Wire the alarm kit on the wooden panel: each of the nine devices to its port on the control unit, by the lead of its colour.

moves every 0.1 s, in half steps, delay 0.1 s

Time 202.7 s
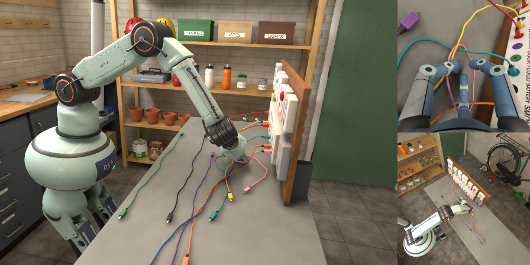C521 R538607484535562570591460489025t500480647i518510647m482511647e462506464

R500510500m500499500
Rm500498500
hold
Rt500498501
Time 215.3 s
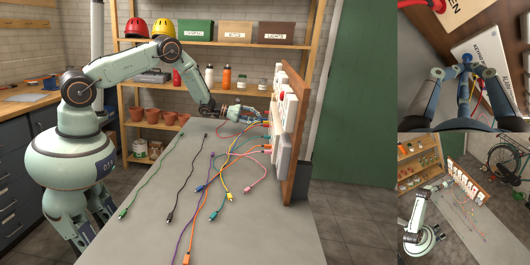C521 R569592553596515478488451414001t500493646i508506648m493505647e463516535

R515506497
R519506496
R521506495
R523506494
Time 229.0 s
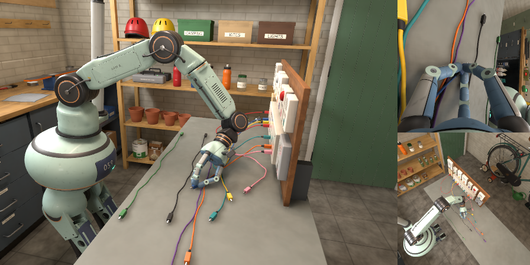C521 R499610438451561438413461531005t500488646i505503646m488508646e469511484

R500502500
R500488500502498499500
R500472500
R501454504500494500500t500506497i494497496m508494495
R504444512500488500500t500505498i497498498m507494496
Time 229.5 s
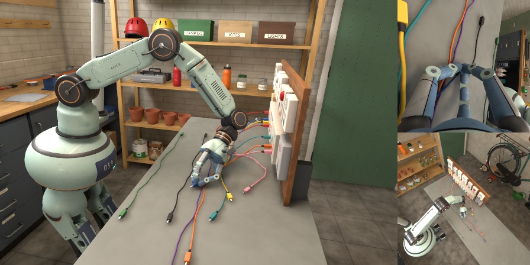C521 R499606438452562438413461529004t500488646i503502645m488508646e467506485

R512438531500484500500
R520438552500480500500
R528442571500474500500
R533446585501470502500
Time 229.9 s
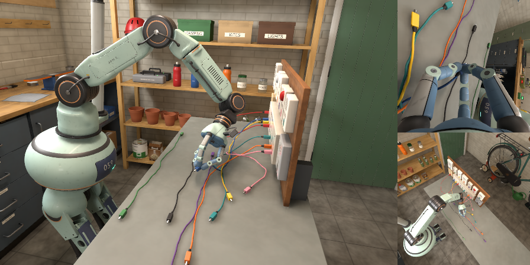C521 R502593447461562431409461516004t500487646i503502645m488508646e461496492

R535450591501468502500
R537452594500464500500
R538456595500462500500
R538460595500462500500t500506497i497498499
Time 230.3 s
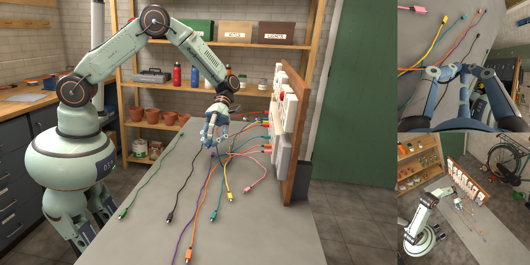C521 R511582467480562424408461492004t500487646i503502645m488508646e455489504

R537462594500462500500
R537462597500460500500
R537464597501460502500
R538466598501458502500m506493496
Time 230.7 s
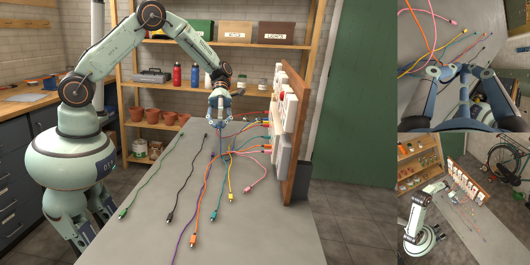C521 R519573488503561421415461466004t500487646i503502645m488508646e450485514

R539466597500458500500
R538468595502458499500
R538468595502456499500
R539468593500458500500
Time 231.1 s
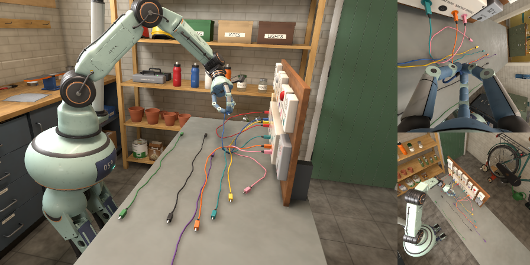C521 R528566510528562427430460440004t500487646i503502645m488508646e445483520

R540468594500458500500i498499499
R541470596503458500500
R541470596503458500500t499507496i496498498m508492495
R543470595500458500500t499508496i495497497m509491494
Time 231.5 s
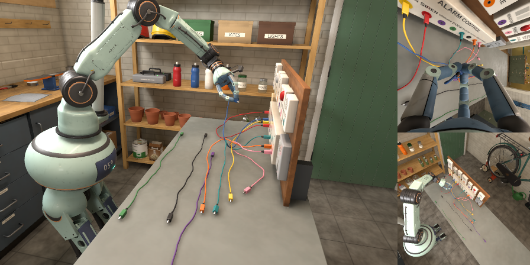C521 R537559531549562439453461421004t500487646i503502645m488508646e442482525

R545470595500458500500m510491494
R546472592502462499500t499508496
R548476591502462499500t499509496
R550476592500464500500t499509496
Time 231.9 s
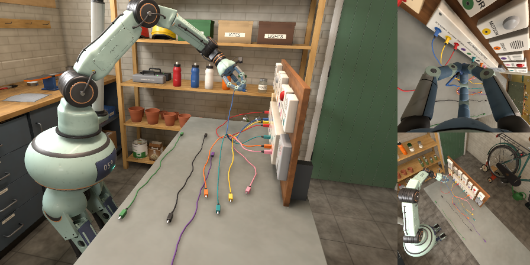C521 R548552553565562457478460411004t500488646i503501645m488508646e443485530

R552478591500466500500
R555484584502468499500
R557492570502474499500
R559498556502478499500t499508495i496498498m510490493
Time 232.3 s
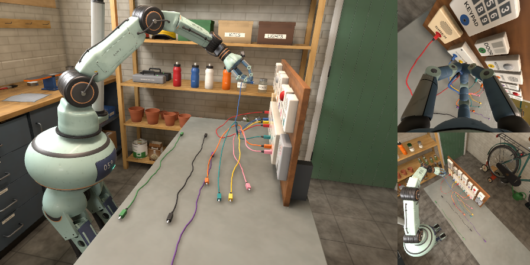C521 R559548572574562474501460408004t500488646i503501645m488508646e448494537

R555512530502482499500
R549522507502486499500
R539522497500492500500t499507496i498499499m508491494
R528518495500496500500t499506497i499500499m507492495
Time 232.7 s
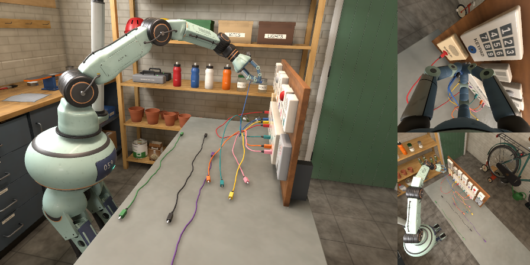C521 R571550578576562483512460409004t500488645i503501645m488508646e454503538

R515510497
Rt499506497
R500500500t499506497i499500500
hold
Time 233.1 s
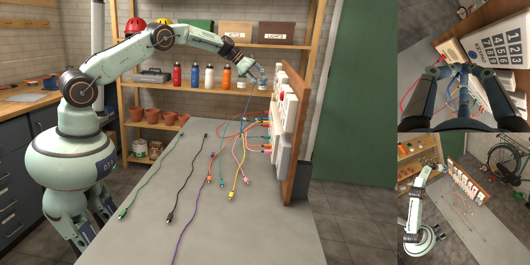C521 R574552578577562484513460409004t500487645i504502645m488508646e455505538

hold
hold
R506500498500500497500
R515502497500502493500
R519504496497502490500
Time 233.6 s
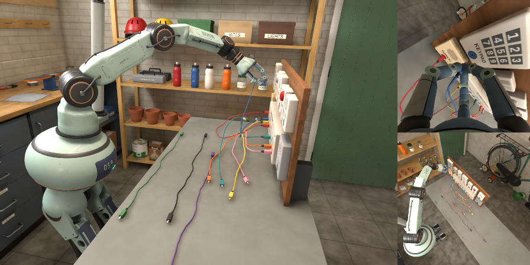C521 R575552577578561483512460409004t500487645i504502645m488508646e456506539

R520504498497500490500
R518504497499500491500
R514502495
R514500495499502498500
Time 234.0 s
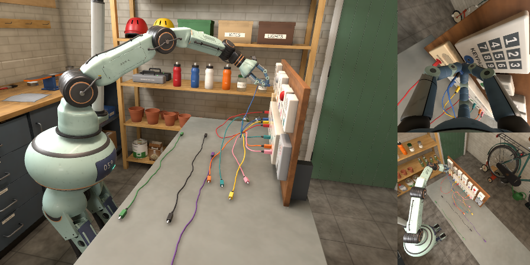C521 R579553577581555482508458409004t500487645i504502645m488508646e457509539

R512500496
R509502499
R510500497t499507497i498499499m508491495
Rt499508497i496498498m509491494
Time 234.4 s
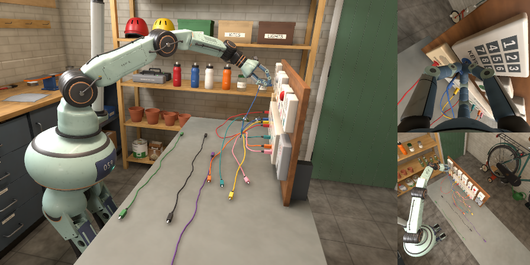C521 R581553576581555481508458410005t500487645i504502646m488507646e458511540

Rt499509496i495497497m510491493
Rt499509496i496497498
Rt499508496m510491494
Rt499508496
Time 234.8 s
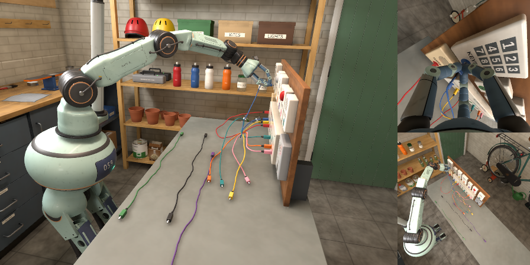C521 R581552576581555481508458410004t500487646i503502645m488507646e459512540

hold
R508506497t499511494i493495495m513489491
R511508495t499512494i492495495
R513510494t499512494m514489491
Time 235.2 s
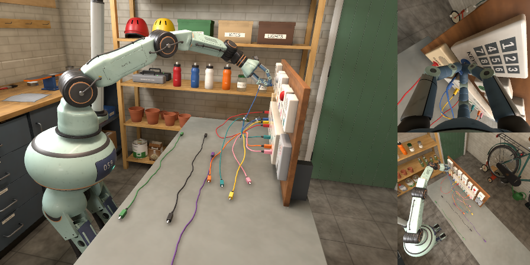C521 R581552576581555481507458410004t500488645i503501645m488507646e459512540

R514512495500500500500t499511495
R515512494
Rt499512494i493495496
hold
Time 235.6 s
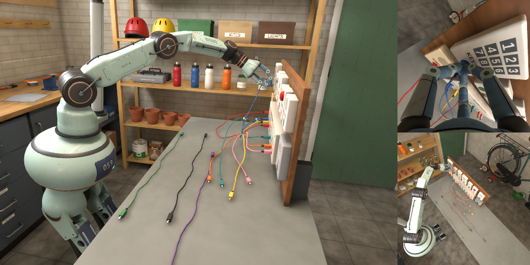C521 R582553576582554481507458410003t500487646i502501644m487506646e459513540

Rt499512494i494496497
Rt499512494i495496497m515491491
R509512496499500498500t499507497i497498499m508495496
R505514497497500490500t500501500i499500500m501499500
R498514497494500482500t500498500i502501500m498501500
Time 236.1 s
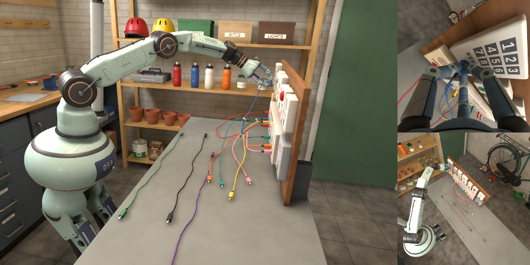C521 R582553576584551481506457410004t500487646i503501645m487507646e458511540

R492514499495500476500t500496500i503502500m496501500
R486514500495500472500t500496500i504502500m496501500
R481512504494500470500m497501500
R477510506494500470500t500498500i500501499m501500500
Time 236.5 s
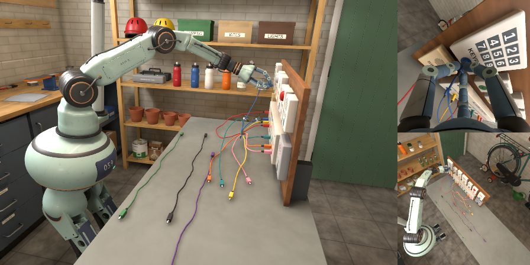C521 R579555576592532479496453412014t500483646i508503646m483508646e456507540

R479510505494500470500t500500499m502499500
R486510505494500475500t500501500i498500499
R493504505i499500499
R498500501498500497500t500501500
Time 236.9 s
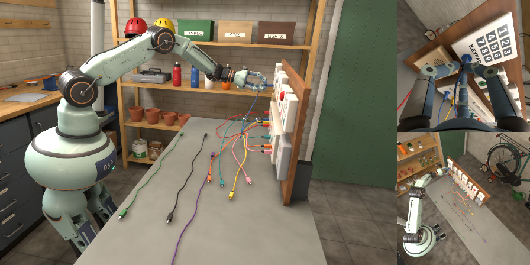C521 R576556577596516478489451413012t500483646i507504645m485507646e455508542

hold
R500502500500500500500i507504501m499501500
hold
R500500500t500499500
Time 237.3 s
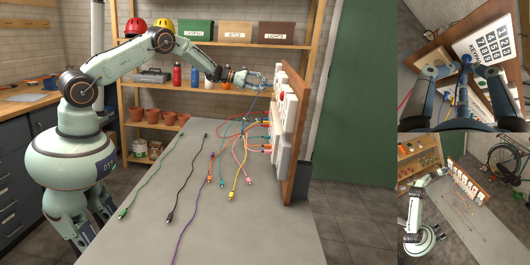C521 R576556577596516478488451414015t500483646i511506645m485508646e455508542

Ri504502501
Rt500499501i503502501m500501501
Rt500503501i498499501m504499501
R499502498
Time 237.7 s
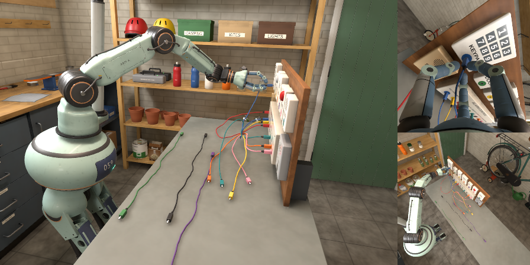C521 R576556577596516478488451414018t500483646i515508646m485508647e455508542

R498504497t500505500m505498500
Rt500505500i496498500m505497499
R500502497t500505500i496498500m505497499
Rt500505500i496498500m505497500
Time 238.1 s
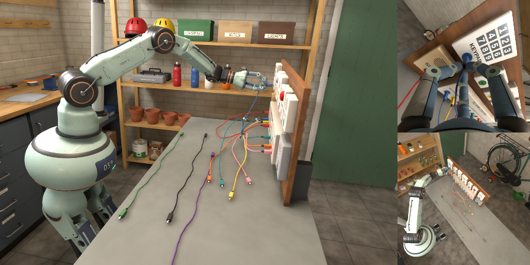C521 R576556576596516478488451414006t500489647i510506647m491506646e455508542

Rt500505500i496498500
Rt500501500i500500499
Rt500510495i487493493m512493493
Rt500520488i475486482m524486482
Rt500522486i473484480m526484479
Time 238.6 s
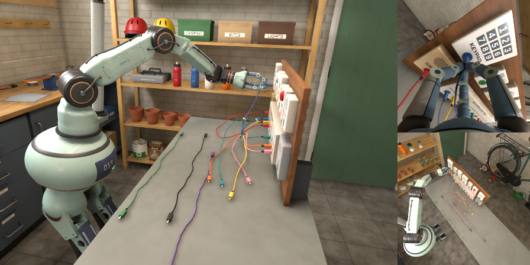C521 R576556576596516478488451414001t500492647i508505646m493504647e455508542

Rt500520488i477486483m524486482
hold
R501500502
R504500502
R507500503
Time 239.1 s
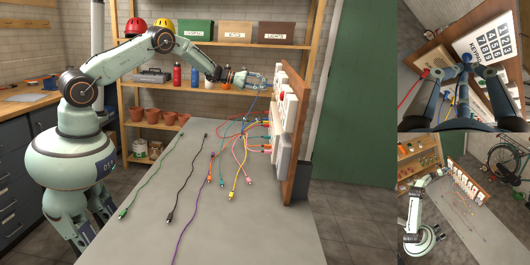C521 R576556577596516478488451414000t500492647i508505646m494504647e455508542

R510500500t500522486i474485480m526485479
R513500498t500524484i471483476m529483475
R517500496t500526482i469482473m531482472
R521502495
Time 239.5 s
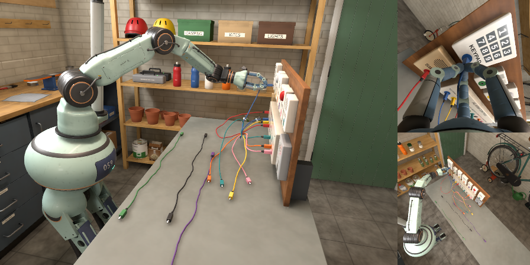C521 R576556577596515478488451414000t500493646i508504646m494503646e456509542

R523504494
R520504493
hold
hold
